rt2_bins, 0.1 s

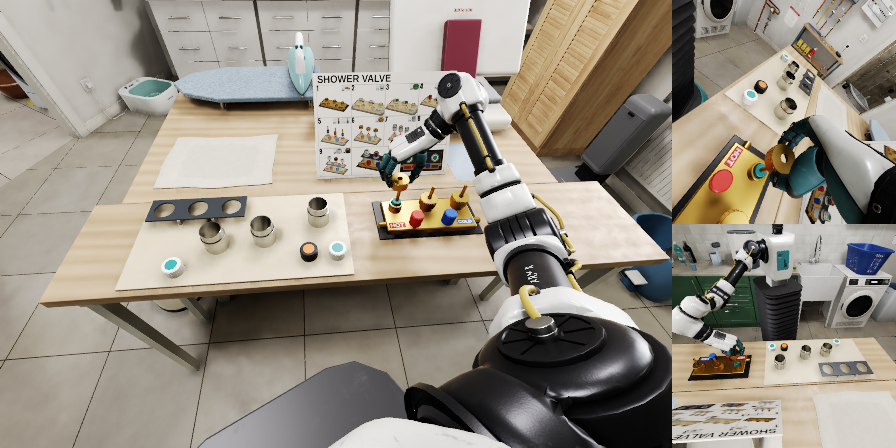R 472 -454 139, 0 0 -100, 37 93 0, 38, tips 14 21 124, 23 73 125, 5 73 125, -10 43 56, -22 41 51. Base. Camera 82 -44 630, 54 -32 -78, -48 -88 2

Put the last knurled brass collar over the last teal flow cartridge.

0 128 128 128 128 128 128 194 128 128 128 128 128 128 128 128 128 128 128 128 128 128 128 128 128 128
